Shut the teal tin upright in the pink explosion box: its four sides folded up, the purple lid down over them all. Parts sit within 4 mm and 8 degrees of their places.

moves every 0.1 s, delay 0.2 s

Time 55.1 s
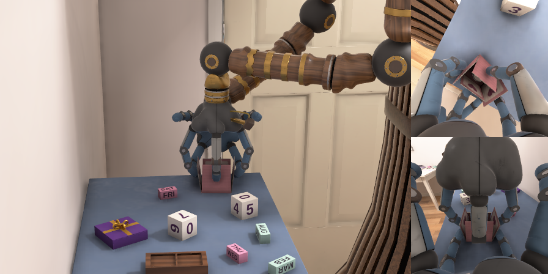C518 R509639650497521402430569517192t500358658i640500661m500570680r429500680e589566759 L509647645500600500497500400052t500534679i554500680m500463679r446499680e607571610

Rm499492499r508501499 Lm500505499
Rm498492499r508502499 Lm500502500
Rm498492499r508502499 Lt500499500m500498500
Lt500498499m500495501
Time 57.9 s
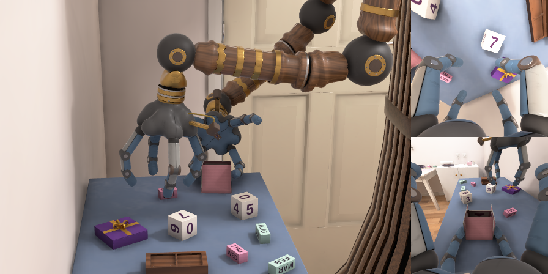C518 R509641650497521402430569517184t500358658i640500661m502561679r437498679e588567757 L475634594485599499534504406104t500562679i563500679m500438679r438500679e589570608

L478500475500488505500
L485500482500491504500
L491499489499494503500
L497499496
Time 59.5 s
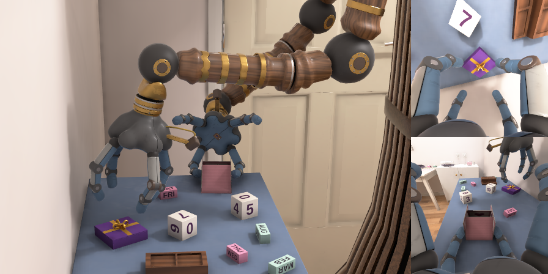C518 R509641650497521402430569517184t500358658i640500661m502561679r437498679e588567757 L460634578475597495556510418104t500562679i563500679m500438679r438500679e580568606

L494517498502500489500
L494520497503500486500
L495518497503500487500
L497515499502500490500
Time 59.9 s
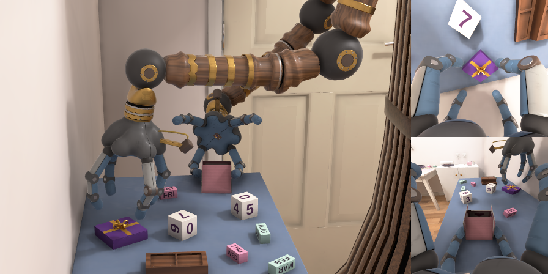C518 R510641650497521402430569517184t500358658i640500661m502561679r437498679e588567757 L459639577485599497557506418104t500562679i563500679m500438679r438500679e571566606

L499516500
L501516500
L502517500
L501515500
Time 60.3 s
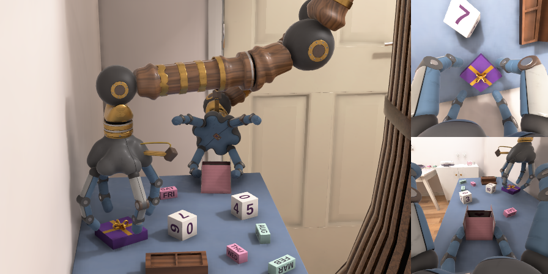C518 R509642650497521402430569517184t500358658i640500661m502561679r437498679e589567757 L457648577500600500557500418104t500562679i563500679m500438679r438500679e557560604

L500509500
hold
hold
hold
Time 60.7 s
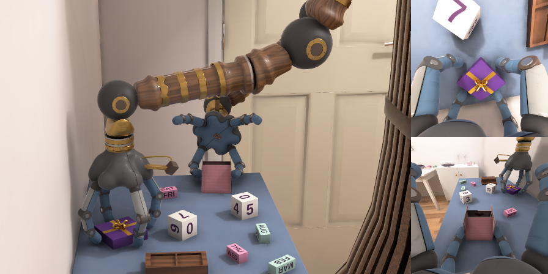C518 R509641650497521402430569517184t500358658i640500661m502561679r437498679e589567757 L458654577500600500557500418104t500562679i563500679m500438679r438500679e556560603

hold
hold
Lt500494500i494500500m500506500r506500500
Lt500488500i488500500m500512500r512500500
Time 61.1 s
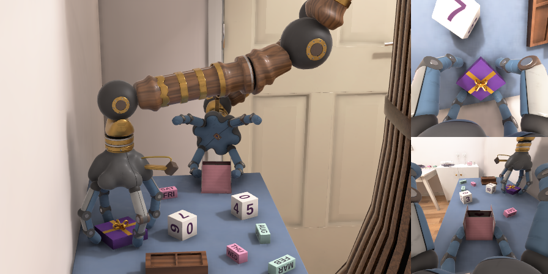C518 R509641650497521402430569517184t500358658i640500661m502561679r437498679e589567757 L458654577500600500557500418104t500562679i563500679m500438679r438500679e556560603

Lt500488500i487500500m500512500r513500500
Lt500487500i487500500m500513500r513500500
Lt500498499i497500499m500503499r503500499
Lt500496498i494500498m500507498r506500498
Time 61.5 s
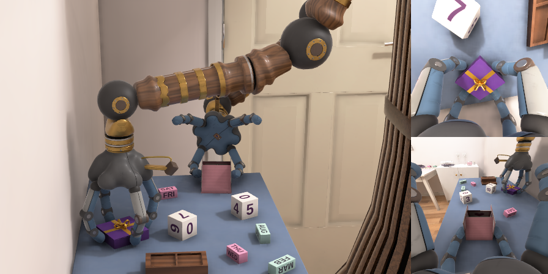C518 R509641650497521402430569517184t500358658i640500661m502561679r437498679e589567757 L458654577500600500557500418082t500551679i552500679m500449679r449500679e556560603

Lt500493497i490500496m500512496r511500496
Lt500491497i489500496r512500496
Lt500492498i490500497
hold
Lr511500497
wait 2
L501488500500501500500
L502476501500502500500
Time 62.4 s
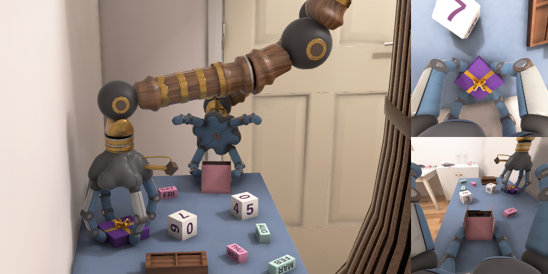C518 R509641650497521402430569517184t500358658i640500661m502561679r437498679e589567757 L458654577500600500557500418078t500548678i549500678m500451679r451500678e556560603

L504464503500504500500
L507459507500506500500
L515466515499508504500
L524477524498511509500
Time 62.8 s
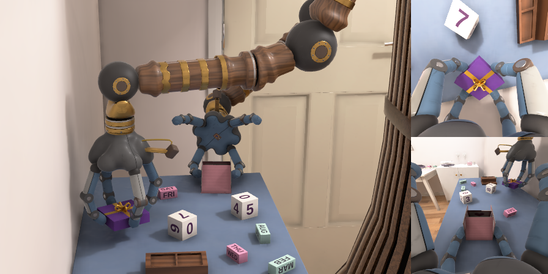C518 R509641650497521402430569517184t500358658i640500661m502561679r437498679e589567757 L458643578499600500553500415078t500548678i549500678m500451679r451500678e559561604

L532485531497513511500
L534488534497514511500
L535492535498514510500
L534495535499514507500
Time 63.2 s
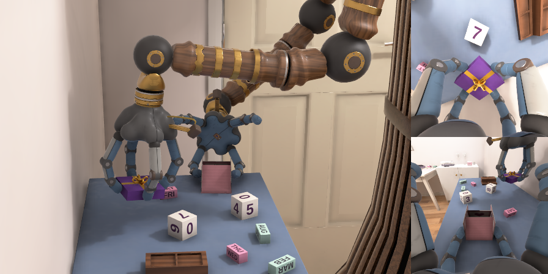C518 R510641650497521402430569517184t500358658i640500661m502561679r437498679e588567757 L469633588486599497538503408078t500548678i549500678m500451679r451500678e578568607

L532498535499513499500
L531501534500513491500m499512497
L530503534500513488500
L529503534500513488500
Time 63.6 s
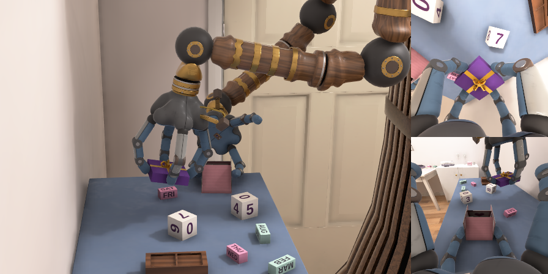C518 R510641650497521402430569517184t500358658i640500661m502561679r437498679e588567757 L483630604480598498518502402078t500548678i549500678m500451679r451500678e600571608

L526503531500512489500
L522503528500509491500
L518502525500505494500
L516502523
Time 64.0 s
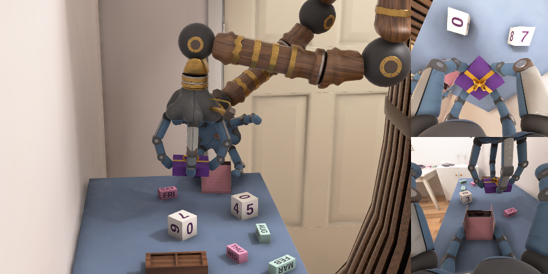C518 R509641650497521402430569517184t500358658i640500661m502561679r437498679e588567757 L495632618496600500500500400078t500549678i549500678m500451679r451500678e601571609

L514502522
L513501522
L512500522
L512501523
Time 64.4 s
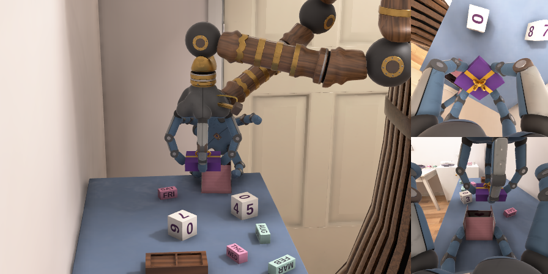C518 R509641650497521402430569517184t500358658i640500661m502561679r437498679e588567757 L502633628500600499497499400078t500549678i549500678m500451679r451500678e604571610

L512502523
L512502522
L512501521
L510500517
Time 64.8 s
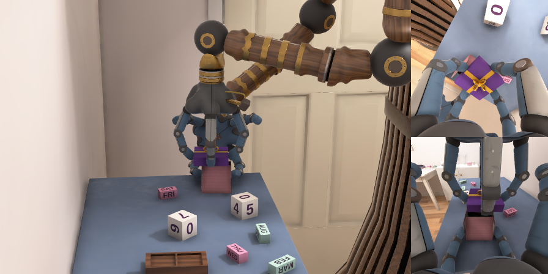C518 R509641650497521402430569517184t500358658i640500661m502561679r437498679e588567757 L506634638500600499497499400078t500549678i549500678m500451679r451500678e606571610

L506500510
L502500503501500500500
hold
hold
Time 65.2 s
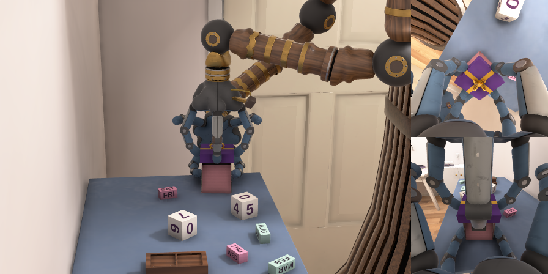C518 R510641650497521402430569517184t500358658i640500661m502561679r437498679e588567757 L510634645500600500497500400078t500549678i549500678m500451679r451500678e608571610

L501499499
hold
L501499499
L501499498
hold
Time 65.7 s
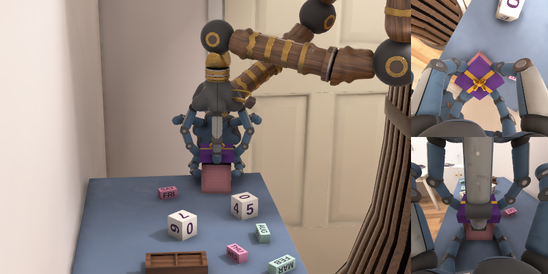C518 R509641650497521402430569517184t500358658i640500661m502561679r437498679e588567757 L510634645500600500497500400078t500549678i549500678m500451679r451500678e608571610

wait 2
L501500500
L500502501500501500500
L500504501
L500505501
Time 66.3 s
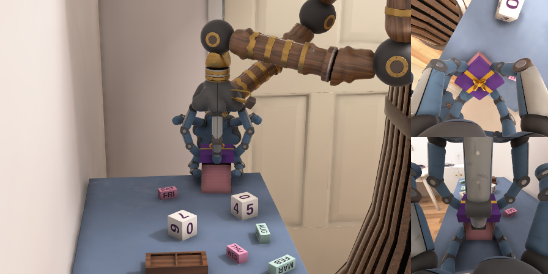C518 R509641650497521402430569517184t500358658i640500661m502561679r437498679e588567757 L510634644500600500497500400078t500549678i549500678m500451679r451500678e608571610

L501505501
L501504500
L501504499
L501505499
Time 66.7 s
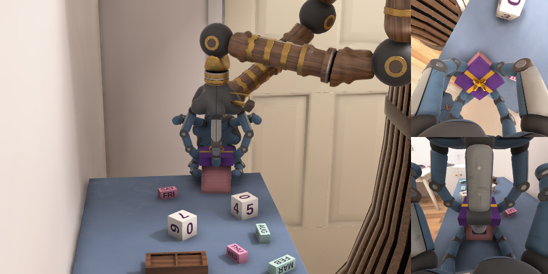C518 R509641650497521402430569517184t500358658i640500661m502561679r437498679e588567757 L509636645500600500496500400078t500549678i549500678m500451679r451500678e607571610

L501505500
L501504500
L501504500
L501505499
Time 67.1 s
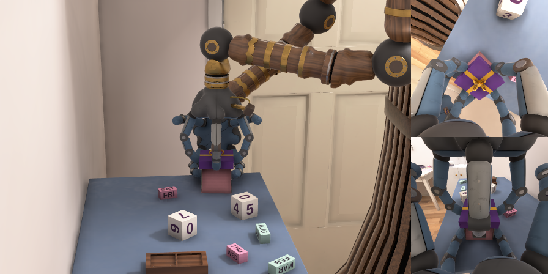C518 R509641650497521402430569517184t500358658i640500661m502561679r437498679e588567757 L509639645500600500496500400078t500549678i549500678m500451679r451500678e608571610

L501505499
L501504500
L501503500
hold
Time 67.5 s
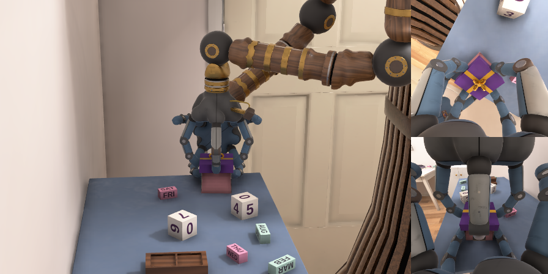C518 R509641650497521402430569517184t500358658i640500661m502561679r437498679e588567757 L509641645500600500496500400078t500549678i549500678m500451679r451500678e608571610

hold
Rm500508501r492500501
hold
Rm500509501r491500501
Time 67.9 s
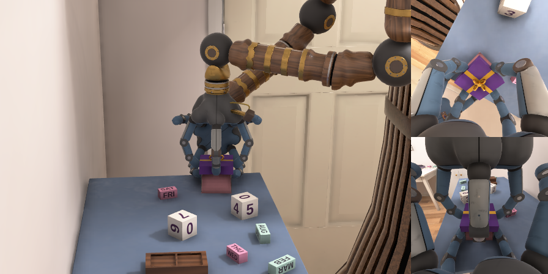C518 R509641650497521402430569517184t500358658i640500661m502561679r437498679e588567757 L509642645500600500496500400078t500549678i549500678m500451679r451500678e608571610

Rm500509500r491500500
Rm499507500r493501500
Rm499506499r494502499
Rm499505499r495502499
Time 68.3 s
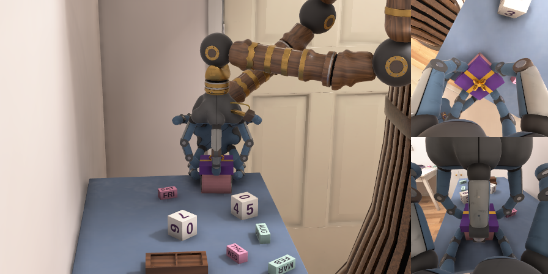C518 R509641650497521402430569517193t500358658i640500661m502571680r428498680e588567757 L509642645500600500496500400078t500549678i549500678m500451679r451500678e608571610

Rm499505499 Li491500498m499512496r511501497
hold
hold
R501497508 Lt500496499i496500499m499506499r505500499
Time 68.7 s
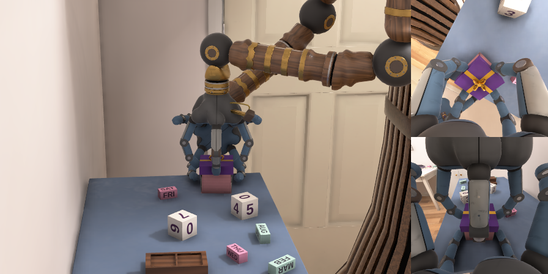C518 R509641650497521402430569517196t500358658i640500661m501578679r421500679e588567757 L509642645500600500496500400078t500549678i549500678m500451678r451500678e608571610

R501494517 Lt500499500i499500500m500500501r500499500
R501492522 Lt500501500i501500500m500499500r499500500
R502491522 Lt500502500i502500500m500498500r499500500
R502488523502499500500 Lt500502500i502500500r498500500
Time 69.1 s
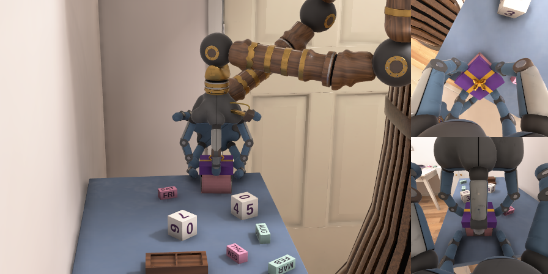C518 R510640655497521402430569517196t500358658i640500661m500579679r421500679e589566760 L509642645500600500496500400080t500550679i550500679m500450679r450500679e608571610

R502483527504500500500e503487535 Lt500503500i503500500m500497500r497500500
R502476534507500500500e504481546 Lt500508500i508500500m500492500r491500500
R502471539508499500500e505476551 L501498500t500513500i514500500m500487500r487500500
R503470540508499500500 L501491500t500517500i518500500m500483500r483500500
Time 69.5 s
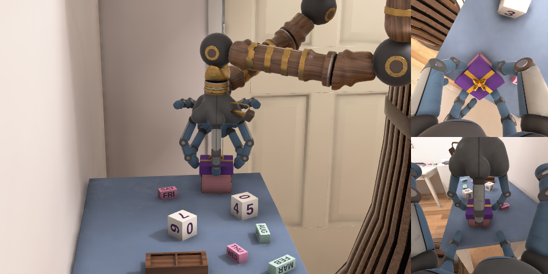C518 R510634666496526403430568521196t500358658i640500661m500579679r421500679e592562772 L509642645500600500496500400086t500553679i553500679m500447679r447500679e608571610

R502471538508500500500 L501483499t500516500i517500500m500483500r484500500
R502477529506500500500 L502478497i511500500
R502484519504499500500 L504477495500500501500
R502492508 L510476489501500504500
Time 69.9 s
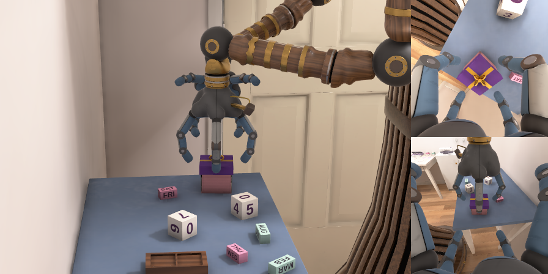C518 R510622684496539408430565530196t500358658i640500661m500579679r421500679e594551794 L509637645500600500496500400123t500572679i571500679m500429679r429500679e608571610

R501497501500500500500 L516475482502500508500
R501499499 L522473476502500510500
L526471473502500512500
L526473474502500512500
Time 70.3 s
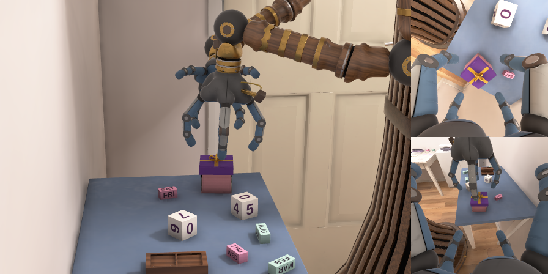C518 R511619688497541409430565531196t500358658i640500661m500579679r421500679e595546800 L514626639491600502496502400129t500574679i574500679m500425679r426500679e616571608

L523476477502500510500e546487486
L517481481501500508500
L512487486501500506500
L506494493
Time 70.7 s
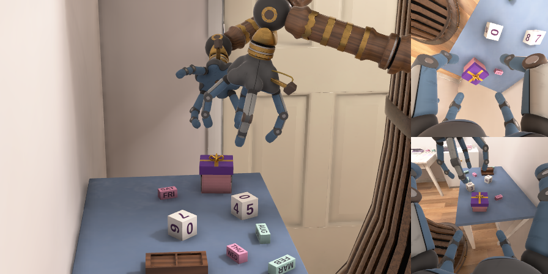C518 R511619688497540409430564531196t500358658i640500661m500579679r421500679e595546799 L524614629475597505496504400129t500574679i574500679m500425679r426500679e638566602

L502498498
hold
hold
hold
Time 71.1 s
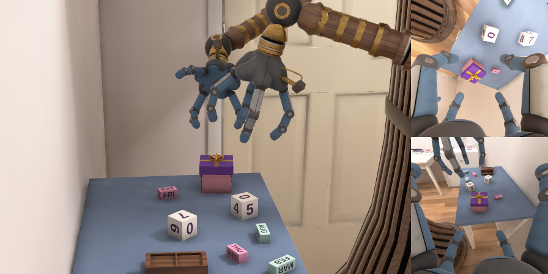C518 R511619688497540409430565531196t500358658i640500661m500579679r421500679e595546799 L525612627472596506496505400129t500574679i574500679m500425679r426500679e645564600

hold
L502500499
L502501499
hold
hold
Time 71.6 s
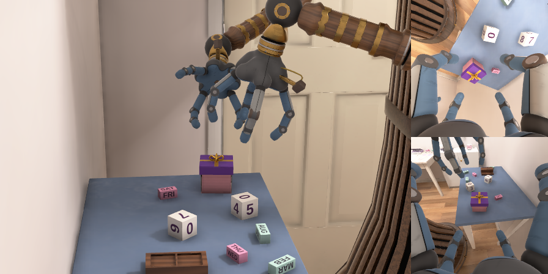C518 R511619688497540409430565531196t500358658i640500661m500579679r421500679e595546799 L525612627472596506496505400129t500574679i574500679m500425679r426500679e645564600

hold
hold
hold
hold
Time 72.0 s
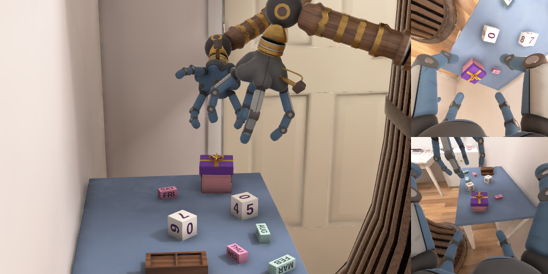C518 R511619688497540409430565531196t500358658i640500661m500579679r421500679e595546799 L525612627472596506496505400129t500574679i574500679m500425679r426500679e645563600

hold
hold
hold
hold
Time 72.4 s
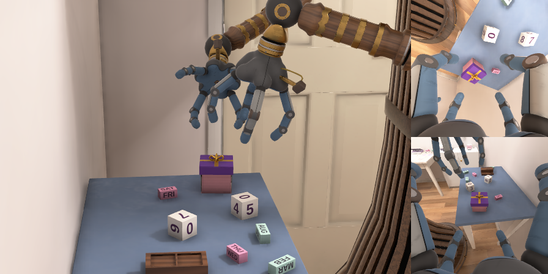C518 R511619688497540409430565531196t500358658i640500661m500579679r421500679e595546799 L525612627472596506496505400129t500574679i574500679m500425679r426500679e645563600

done
